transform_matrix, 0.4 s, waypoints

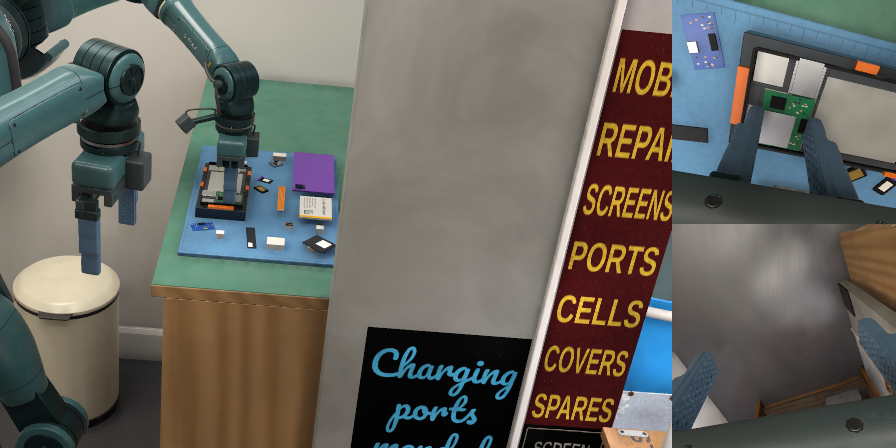R 362 -206 262, 0 0 -100, 0 100 0, 110. L 372 364 44, 0 0 -100, -18 98 0, 32. Base. Camera 729 -1192 880, -9 87 -48, 98 16 10
right matrix: -1.000 0.000 0.001 0.362 0.000 1.000 0.001 -0.206 -0.001 0.001 -1.000 0.262; gripper: 0.110
left matrix: -0.984 -0.179 -0.001 0.372 -0.179 0.984 -0.004 0.364 0.002 -0.003 -1.000 0.044; gripper: 0.032
base: 0.000 0.000 0.000

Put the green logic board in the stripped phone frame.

right matrix: -1.000 0.000 0.000 0.362 0.000 1.000 0.001 -0.206 0.000 0.001 -1.000 0.262
left matrix: -0.984 -0.176 -0.002 0.370 -0.176 0.984 -0.005 0.365 0.003 -0.004 -1.000 0.041; gripper: 0.026
